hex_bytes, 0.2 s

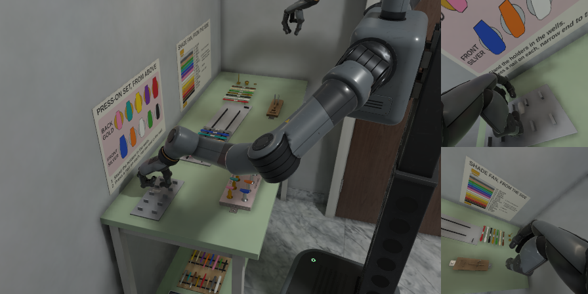R 294 437 1565, 1 100 0, -75 0 66, 22, tips 17 28 124, 25 66 125, 6 66 124, -13 40 66. L -213 761 952, 1 100 0, 99 -1 -14, 16, tips 17 -24 107, 26 -69 108, 6 -44 75, -13 -40 67. Base. Camera 790, 0 54 84, 100 0 0

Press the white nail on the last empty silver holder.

800800800800800800C5B8008008008008008008008008008008008008017FF809800800800D68800800800800800800800800800800800800800800800
